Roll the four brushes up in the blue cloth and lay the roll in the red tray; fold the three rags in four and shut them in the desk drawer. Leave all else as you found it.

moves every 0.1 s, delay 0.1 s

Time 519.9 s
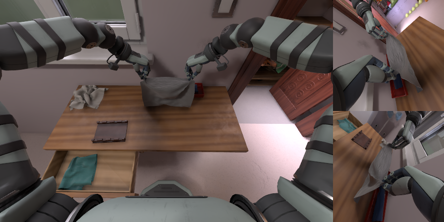C556 R526594359500600500406500535000t513539603i521546606m504547606r489540602e582533290 L473595358499600500406500467000t513466606i518455606m505454607r489462602e417530289 E500555

R500508476 L499509476
R500509476 L500509477
R500510476 L500509477
R500510476 L499510476
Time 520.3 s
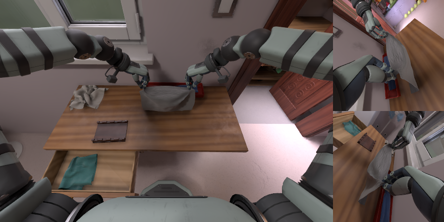C555 R525598349501600500406500535000t513539603i521546606m504547606r489540602e588532285 L473599348499600500406500467000t513466606i518455606m505454607r489462602e412529284 E500555

R500510476 L499511476
R500510476 L500511476
R500511477e511506495 L500511477
R500512477 L500511478
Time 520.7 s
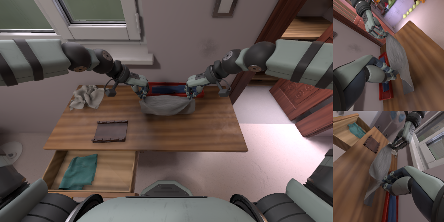C555 R525603339501600500406500535000t513539603i521546606m504547606r489540602e593533282 L473604338499600500406500467000t513466606i518455606m505454607r489462602e407529281 E500555

R500512478 L500512478
R500511478 L499512477
R500512478 L499512477
R500513478 L499513478
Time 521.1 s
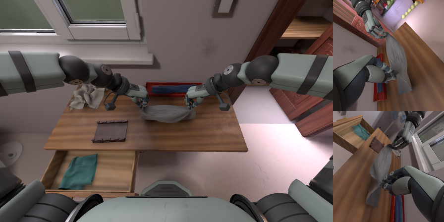C555 R525607331501600500406501535000t513539603i521546606m504547606r489540602e597535279 L473608330499600500406499467000t513466606i518455606m505454607r489462602e404529278 E500555

R500513478 L500514479
R500513479 L500514479
R500514479 L500514479e492508500
R500515478 L500514479
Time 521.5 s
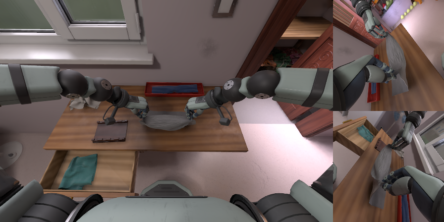C555 R525614321501600500406501535000t513539603i521546606m504547606r489540602e600536277 L473615320499600500406499467000t513466606i518455606m505454607r489462602e401531276 E500555

R500515479 L499515479
R500515479 L499516480
R500514481 L500515481
R500509488 L500509488
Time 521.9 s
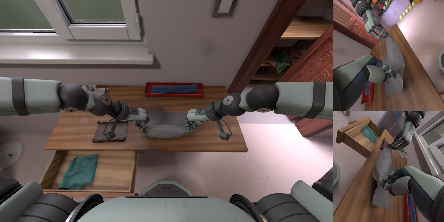C555 R525620314501600500406501535000t513539603i521546606m504547606r489540602e603539277 L473620313499600500406500467000t513466606i518455606m505454607r489462602e398534277 E500555

hold
L499500499
hold
L500499499
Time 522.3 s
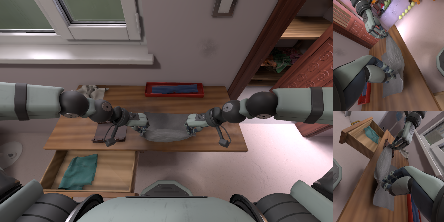C555 R525623310501600500406501535000t513539603i521546606m504547606r489540602e603540277 L472624309499600500406499467000t513466606i518455606m505454607r489462602e397535277 E500555

L500499499500499500500
hold
R500499500
hold
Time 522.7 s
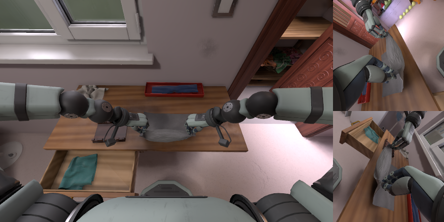C555 R525623310501600500406501535000t513539603i521546606m504547606r489540602e603540277 L472624309499600500406500466000t513466606i518455606m505454607r489462602e397535277 E500555

hold
hold
R501500508500501500500 L500499509
R501500518 L500499518
R501500522 L501500523
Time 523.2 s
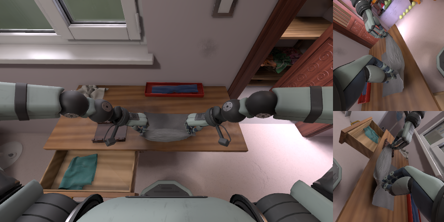C555 R525623312501600500406501535000t513539603i521546606m504547606r489540602e603540278 L472624311499600500406500466000t513466606i518455606m505454607r489462602e398535278 E500555

R501500522 L501501522500501500500
R501501520 L500501521
R501503519e495506510 L500502520500500500500
R500506519 L500506519
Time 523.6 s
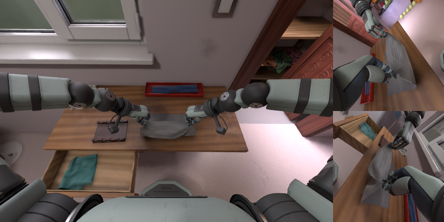C555 R526623321501600500406501535000t513539603i521546606m504547606r489540602e600540281 L473624320499600500406499467000t513466606i518455606m505454607r489462602e401535281 E500555

R501509520 L500509519
R501511520 L500511520
R501513518 L500512519
R501513517 L500513517
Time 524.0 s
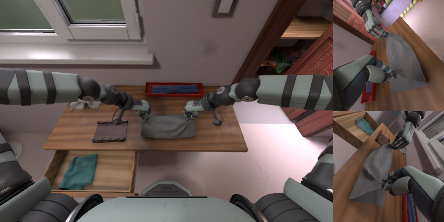C555 R526627330501600500406501535000t513539603i521546606m504547606r489540602e597543286 L473628329500600499406499467000t513466606i518455606m505454607r489462602e405538287 E500555

R501513516 L500514516
R501514516 L500514515
R501516515 L500515515
R501516514 L500516515
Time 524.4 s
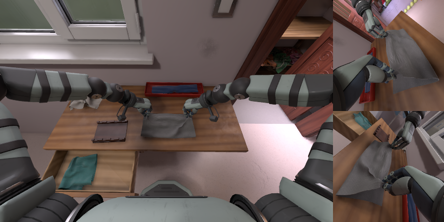C555 R526632336501600500406501535000t513539603i521546606m504547606r489540602e593547291 L473633336500600500406500467000t513466606i518455606m505454607r489462602e408543292 E500555

R500516513 L500517514
R500517512 L500517512
R500518511 L500518511
R500519510 L500519510
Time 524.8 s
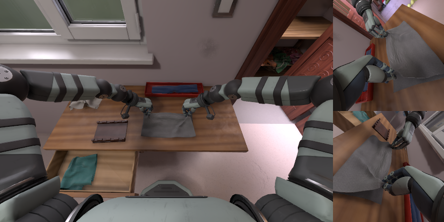C555 R526639343501600499406501535000t513539603i521546606m504547606r489540602e590552295 L473640342500600499406499467000t513466606i518455606m505454607r489462602e412548297 E500555

R500518509 L500518508
R500511505 L500511505
hold
hold
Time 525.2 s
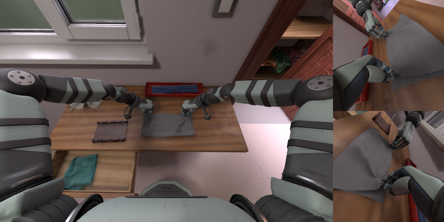C556 R526648347501600499406501535000t513539603i521546606m504547606r489540602e587557298 L474648347500600499406500467000t513466606i518455606m505454607r489462602e414554300 E500555

R501499498 L499499498
hold
hold
R500502501 L500501500
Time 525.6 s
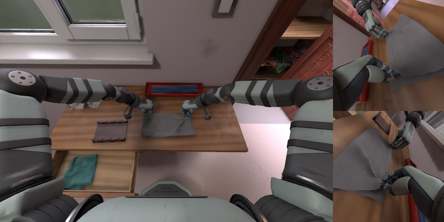C555 R526648347501600500406501535000t513539603i521546606m504547606r489540602e587557299 L474648347500600500406500467000t513466606i518455606m505454607r489462602e414554300 E500555

R500504501 L499503501
R501504501 L499504501501500501500
R501504501 L499505501
R501502500501500501500
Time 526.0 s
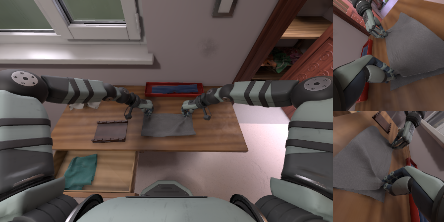C556 R526649348501600500406501535000t513539603i521546606m504547606r489540602e587558299 L473650348499600500406499467000t513466606i518455606m505454607r489462602e415555301 E500555

hold
R501500499500500500500
R500500499
Ri495483493 Lt503468484
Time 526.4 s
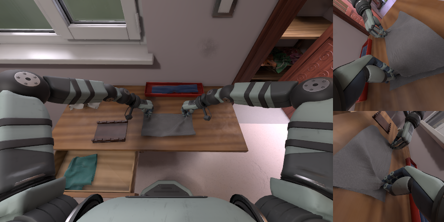C555 R526650349500600500406500535000t513539603i521546606m504547606r489540602e587559299 L473651348499600500406499467000t513466606i518455606m505454607r489462602e415555301 E500555

R502499499t502515493i496487495m500493496r500502500 L498499499t502476489i498515493m499508495r500497500
R504499499t501503499i496494498m500497498r500505500 L497499499t500488495i499508497m499506497r500496500
R504500499t500491502i496503500m500503499r500510501 L496500499t499501498i498498499m498500498r500493500
R504500499t501493502i498500500m500498499r500505500 L495500499t499499499i498501499m499503498r500496500
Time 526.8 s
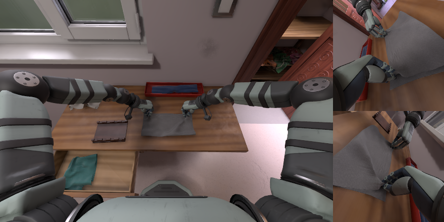C555 R527650348500600500406500535000t512538603i520546606m503548606r489542602e587559299 L473651348499600500406499467000t513466606i521455606m504453607r490460602e415555301 E500555

R504500499t502491501i499503499m500500498r500505500 L495500499t500501499i498499499m499500499r500495500
R505499499t501497500i499501499m500497498r500501500 L495499499
R504499500t500496500i499504499m501503499r500504500 L496499499t500504499i498497498m500497499r500494500
R504499499t500499500i499501499m500502500r500502500 L496499499t500502499i499500498m500499498r500498500
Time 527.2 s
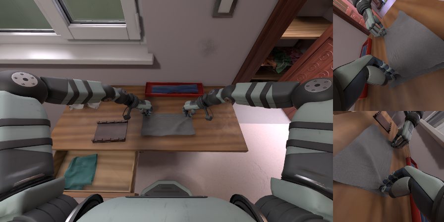C555 R528650348500600500406500535007t513530605i518549606m503549605r489548602e588558299 L471651348499600500406499467003t512468605i518452606m503453606r490454602e414555300 E500555

R504499499t500496500i500504499m500505501r500505500 L496499499t500505500i500497499m500496499r500496500
R503499499t500493500i500507499m500507501r500507500 L497499499t500506500i500493499m500494500r500494500
Rt500490500i500510499m500510500r500509500 Lt500508501i501490501m500491501r500491500
Rt500491500i500508501m500509500r500509500 L499500499t500510500i501490501m500490501r500490500
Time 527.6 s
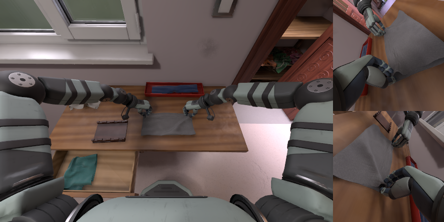C555 R530650348500600500406500535014t513526605i517554605m503553605r489553602e589558298 L470651348499600500406499467010t512472604i517450604m503450604r489450602e413555300 E500555

R500499499i501504501 Lt500508500i501493501m500492500r500492500
hold
L500499499
hold
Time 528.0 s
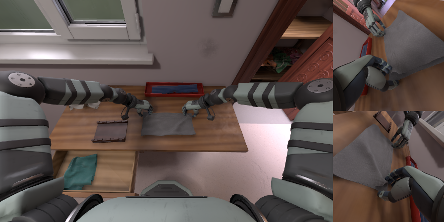C555 R530650348500600500406500535033t513517605i518563605m503562605r489563602e589558298 L469651348499600500406499467032t512483604i518438605m503438605r489438602e413555300 E500555

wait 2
L501499499
L501499500
Le499505501
hold
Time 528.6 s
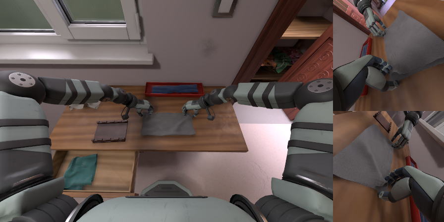C555 R530650348500600500406500535034t513516605i518563605m503563605r489563602e589558298 L469651348499600500406499467033t512484604i518438605m503438605r489437602e413555300 E500555

hold
hold
R503500498 L497500498
R506501498 L493501498
R508501498e505505498 L491500498
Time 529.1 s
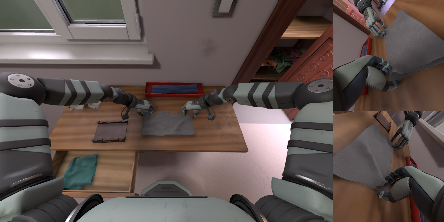C556 R531650348500600500406500535034t513516605i518563605m503563605r489563602e589558298 L469651348499600500406499467033t512484604i518438605m503438605r489437602e412556299 E500555

R509500499 L491499499
R510500499 L490500499
R510500499 L490500499
R509500498m500499500 L490500498
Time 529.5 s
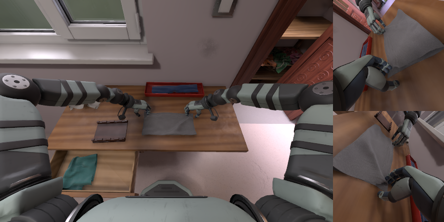C555 R534650348500600500406500535034t513516605i518564605m503563605r489563602e592559297 L466651348499600500406499467034t512484604i518437605m503438605r489437602e410556298 E500555

R508499498i499499500 L492498498
R506494497i499498500 L494493498
R505486497t500498500i499500500m500501500r500502500 L496486497t501502500i500498500m500498500r500498500
R503476496t500495500i500505500m500505500r500505500 L496476496t501506500i500495500m500495500r500494500
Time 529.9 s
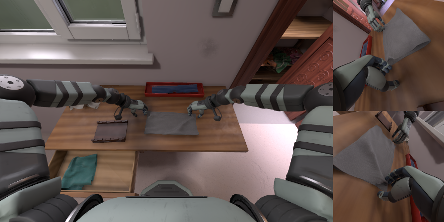C556 R538649348500600500406500535034t513516605i517563605m503562605r489563602e594558295 L462650347499600500406499467034t512484604i518437605m503438605r489437602e408555297 E500555

R502471495t500492500i500508500m500508500r500508500 L497471495t500508500i500492500m500492500r500492500
R501480496r500506500 L498480496i500494500
hold
R500500500
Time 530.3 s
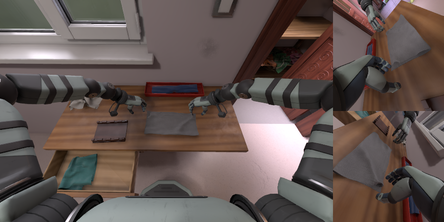C555 R539640347500600500406500535047t513510605i517569605m503569605r489570602e596552292 L461640346499600501406499467048t512491604i518430605m503430605r489430602e406548293 E500555

L500500500
R500499499
hold
R500498498
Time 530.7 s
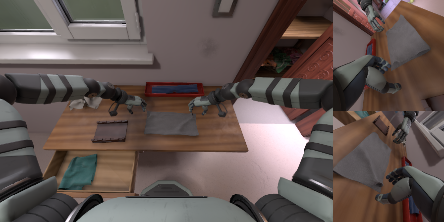C556 R539640346500600500406500535049t513508605i517570605m503570605r489571602e596552291 L460641346499600500406499467050t512492604i518429605m503429605r489429602e406548293 E500555

R500498498 L500499499
L500499499
hold
hold
R496497481500496500500t500497500i501503500m500503500r500503500 L509497500500504500500t500503500i500497500m501497500r500497500
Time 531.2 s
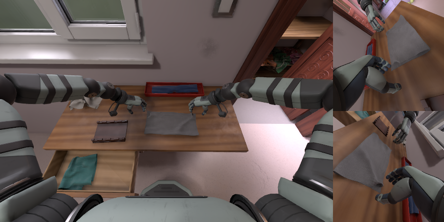C555 R539640346500600500406500535049t513508605i517570605m503570605r489571602e596552291 L460640346499600500406499467050t512492604i518429605m503429605r489429602e406548293 E500555

R492496465500492500500t500494500i501507500m500506500r500506500 L519495500499508500500t500506500i500494500m501494500r500494500
R490496461500490500500i500506500e508495491 L525495500500510500500
R488496465500490500500e504497495 L526497500500510499500
R485497474500490500500e499497500 L526498500500510499500
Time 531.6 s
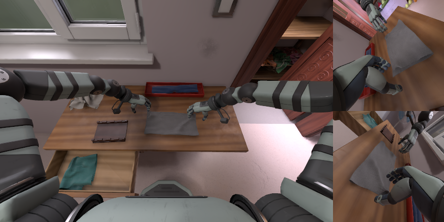C555 R536639335500600500404500526059t513504605i518576605m503575605r489576602e599550288 L467639346499600500403499476059t512496604i518424605m504424605r489424602e410548296 E500555

R483499483500491500500m500501500 L527499499500509500500
R478500489500492500500 L530500499500507500500
R474501493500494500500 L532501498500505500500
R469502496500495500500 L535501497500505500500
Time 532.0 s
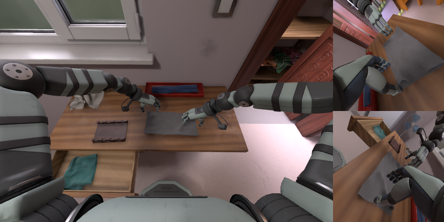C555 R530638327500600500401500515061t513502605i517577605m503576605r489577602e597549289 L477639347499600500401499488061t512497604i518424605m504423605r489423602e419549301 E500555

R466503496500495500500 L535503497500505500500
R466503497500495500500 L533504497500505500500
R470504498500495500500 L529504497500505500500
R476505498500496500500 L523505497500504499500
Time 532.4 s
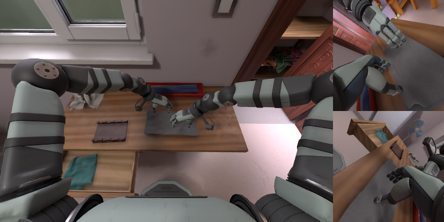C555 R515640326501600500400501506062t513502605i517577605m503577605r489577602e586549296 L493640346499600499400499496061t512497604i518424605m504423605r489423602e430551304 E500555

R482506498500497500500 L518506498501503499500e512512506
R486508499 L514509499e510513505
R489511499 L510511499
R493513499 L507513499
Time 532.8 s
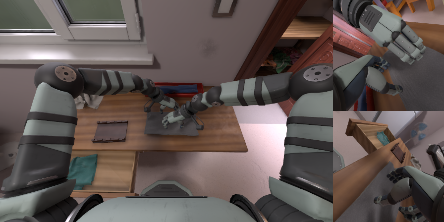C555 R507643326501600500400501501062t513502605i517577605m503577605r489577602e579551301 L502644345500600500400500501061t512497604i518424605m504423605r489423602e436555307 E500555

R496513499 L505513499500500500500
R498509499 L502509499
hold
hold
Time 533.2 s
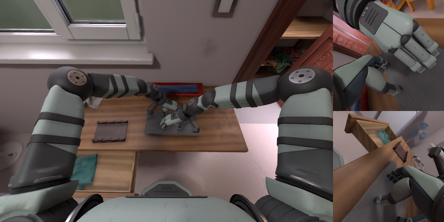C556 R504648325501600500400501501062t513502605i517577605m503577605r489577602e576554303 L504649345500600500400500501061t512497604i518424605m504423605r489423602e438558308 E500555

hold
hold
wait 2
R500500500
L500500499
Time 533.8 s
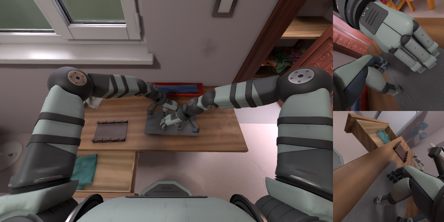C556 R504648326501600500400501501062t513502605i517577605m503577605r489577602e576554303 L504649345500600500400500501061t512497604i518424605m504423605r489423602e438558308 E500555

R499500500
hold
hold
hold
R500501498 L499501499
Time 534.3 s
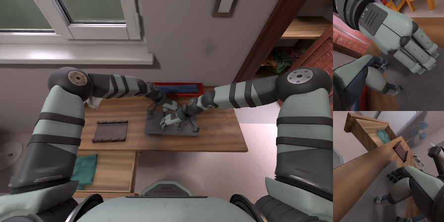C556 R504648326501600500400501501062t513502605i517577605m503577605r489577602e576554303 L504649345500600500400500501061t512497604i518424605m504423605r489423602e438559308 E500555

R500504498 L499504499
R500506499 L500506500
R500507500 L500507500
R500506499 L500506499
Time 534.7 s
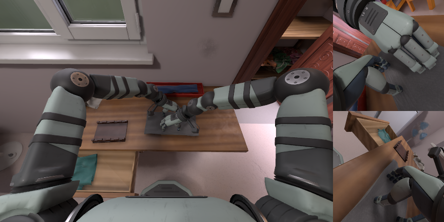C555 R504650326501600500400501501062t513502605i517577605m503577605r489577602e576556303 L504651346500600500400500501061t512497604i518424605m504423605r489423602e439560308 E500555

R500505499 L499505498
Lm499499501
hold
Lt501500500
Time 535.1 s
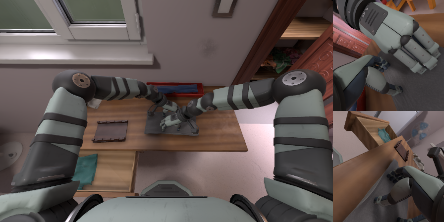C555 R504651327500600501400500501062t513502604i517576605m503576605r489577602e576557305 L505652346501600500400501501061t512498604i518424605m503424604r489423602e439561309 E500555

hold
R501503499 Lm500499502
Ri501500500m500502501
Lt501500501i500499501
Li500499500m499498501
Rm501502501
Li500499500m500500501r500501500
Lt501493500i500503500m500502500r500504500
Rt500502500i499499500m500500501r500497500 L498504499t501484500i500508501m500505500r500505500
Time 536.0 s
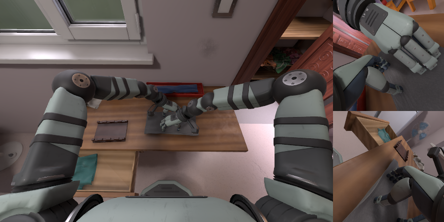C555 R504651327500600501400500501062t513502604i518577605m504576605r489577602e576557304 L505651346501600500400501501062t512498605i518422605m504425605r489424602e439561309 E500555

Rt500511500i499493500m500497500r500494500 Lt502473497i499514500m500508499
Rt501521499i499488500m500494500r500494500 Lt502472495i499514499m500510499r500504500
Rt501525498i500486500m500491500r500495500 L499504498t501481496i500513498m500510499r500506500
Rt501522497i500487499m500491500r500494500 Lt500494498i500508499m500505500r500504500
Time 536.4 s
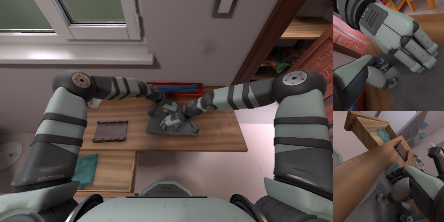C555 R504651327500600500400500501051t513509605i517571605m503574605r489572602e576557304 L505651346500600500400500501031t514476603i517433606m504432604r489429602e439561309 E500555

R500503499t501511498i500489499m500491500r500492500 L498503499t499510502i500499500m500498501r500500501
Rt500502499m500492500r500490500 Lt499521503i500491501m500492501r500496500
Rt500497501m500494500r500490500 Lt499522503i500489501m500491501r500495500
Rt499496501r500492500 Lt499517501i501489500m500491501
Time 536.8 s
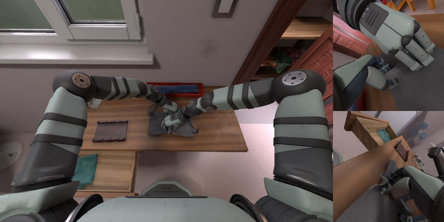C555 R504651326500600500400500501020t513528602i517558605m504561604r489561602e576557304 L505651346501600500400501501036t513482604i517435605m504433604r489430602e439561309 E500555

Rt500496501i500499500 Lt500513500i501491500m500493501
R502503499t500497501m500498501r500497500 Lt500510500i500493500
Rt500497501m500499501 Lt500507499i500496500
Rt500496501i500501501m500500501r500501500 Lt500496500i500501500m500500501r500503500
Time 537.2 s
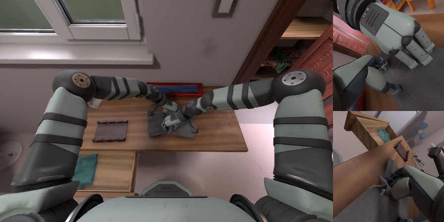C555 R504651327500600500400500501022t513524603i517557604m503559605r489554602e576557304 L505651346500600500400500501057t513497605i518425605m504428605r489427602e439561309 E500555

R502504499t500492501i500506501m500505501r500507500 Lt500483499i500509500m500504500r500505500
Rt500487501i500511501m500510501r500513500 Lt501473497i500515500m500507500r500505500
Rt500486500i500513500m500511500r500513500 Lt502470494i499517498m500509499r500504500
R501503499t500487500i501512500m500510500r500510500 Lt501482496m500508499r500505500
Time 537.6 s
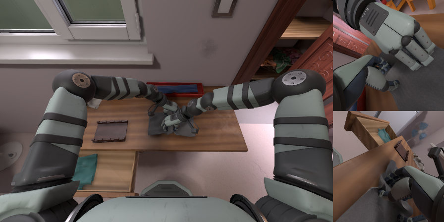C555 R504651327500600500400500501034t513517604i517562605m503564605r489564603e575557304 L505651346501600500400501501032t513478603i518434605m504433605r489432602e439561309 E500555

Rt500489500i501510500m500508500 L497504499t500496500i500509499m500507500r500508500
Rt500492500m500506501 Lt499504502i500504500r500510500
Ri500505500 L497504499t499506502m500503501r500509500
Rt500503500i500501500m500501501r500497500 Lt499506502i500501500m500501501r500504500
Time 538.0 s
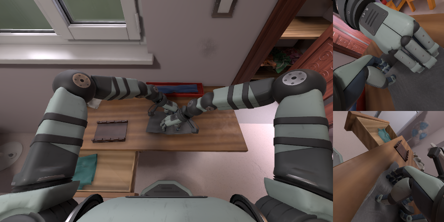C555 R504651327500600500400500501053t512506604i518572605m504571605r489571603e576557304 L505652346501600500400501501015t514469602i517442604m504441604r489442602e439561309 E500555

Rt501515499i500493500m500497500r500495500 Lt499511502i500496501m500496501r500496500
Rt502526497i500486499m500494500 L497504499t499516502i500491501m500491501r500489500
Rt502530493i499482498m500492499 Lt499516502i500490501m500490501r500489500
R501504499t502520495m500492499r500496500 Lt500514501i501490501m500491501r500492500
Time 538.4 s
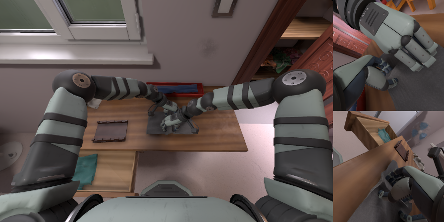C555 R504651327500600500400500501030t513523603i518564605m503567604r489566603e576557304 L505651346501600500400501501030t513481604i517439605m504438605r489437602e439561309 E500555

Rt500505499i500492499m500494500r500493500 Lt500511500i501491500m500492501
Rt500496503i500497500m500496501r500491500 Lt500510500
Rt499494503i500499501r500493500 L499504498i500494500
Rt500494503i500501501m500499501r500497500 Lt499499500i500499500m500498501r500502500
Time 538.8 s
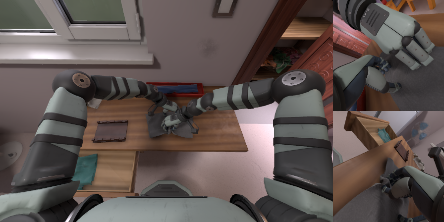C555 R504651327500600500400500501013t513532601i517556604m503560604r489558603e576557304 L505651346501600500400501501048t513492604i518430605m504432605r489431602e439561309 E500555

Rt500490502i500505501m500502501r500503500 L499503499t500485499i500508500m500503500r500505500
Rt500485502i500509501m500505501r500509500 Lt501474496i499514499m500506500r500505500
Rt499484502i501510501m500506501r500509499 L499504499t502470493i499517498m500508499
Rt499486501i501510501m500506501 Lt501481495i500513498m500508499r500505500
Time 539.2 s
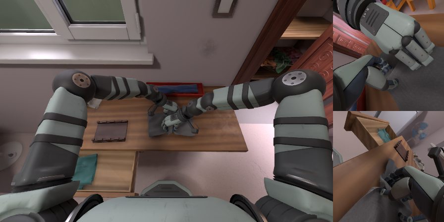C555 R504651327500600500400500501026t513522604i517559605m503562605r489563603e576557304 L505651346500600500400500501025t514474603i517438605m504436604r489436602e439561309 E500555

Rt500488501i501509501m500505501r500503500 Lt500496499i500508499m500505500r500508500
Rt500489500i500507500m500504501 Lt499503502i500504500r500508500
R501503499i500506500m500504501 L498504499t499505502i500501500r500506500
Lt499505502r500504500
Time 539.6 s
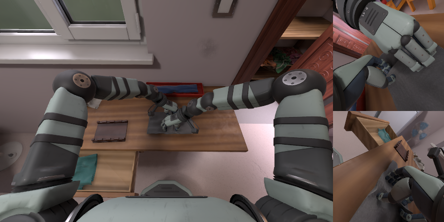C555 R504651327500600500400500501042t512512605i518566605m503566605r489567602e576557304 L505652346501600500400501501011t514467601i517445604m504442604r489443603e439561309 E500555

Rt501497500 Lt500504502i500500501m500501501
Rt501505500i500497500m500498500r500498500 Lt500504501i500498501m500500501r500501500
Rt501512500i500495500r500495500 Lt500508501i500495501m500497501r500495500
Rt502522497i500489499m500495499 Lt499513502i500491501m500494501r500490500
